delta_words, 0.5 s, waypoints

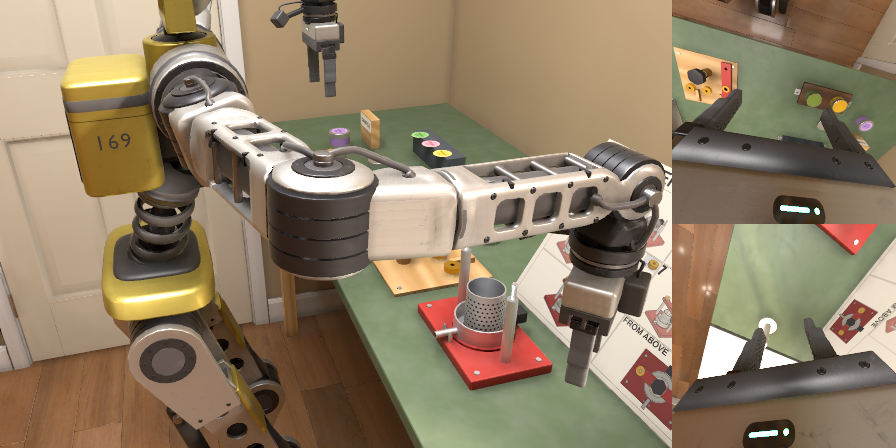R 257 447 528, 0 100 1, 53 -1 85, 54. L -37 323 1229, 0 100 0, -28 0 96, 110. Base. Camera 1417, -1 46 89, 100 3 0

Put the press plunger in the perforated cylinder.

R right 16 down 38 near 82 ccw 5 close 3 L right 0 B500500500
